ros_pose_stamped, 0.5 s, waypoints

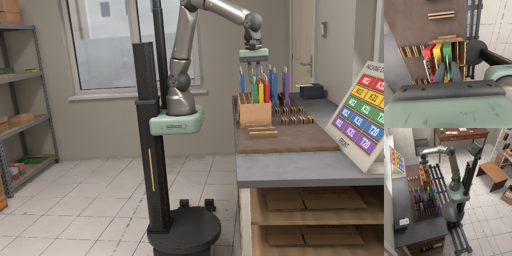R 394 -265 1069, 0 0 -100, -100 -1 0, 16. Base. Camera 317 -1680 1251, -13 96 -25, 99 12 -7
pose: {position: {x: 0.3942, y: -0.2646, z: 1.0692}, orientation: {x: 0.711, y: -0.703, z: 0.000, w: 0.001}}
gripper: {position: 0.0158}
base: {forward: 0.0000, left: 0.0000, turn_left: 0.000}

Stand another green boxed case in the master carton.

pose: {position: {x: 0.3930, y: -0.2547, z: 1.1092}, orientation: {x: 0.709, y: -0.705, z: 0.000, w: 0.001}}
base: {forward: 0.0000, left: 0.0008, turn_left: 0.000}
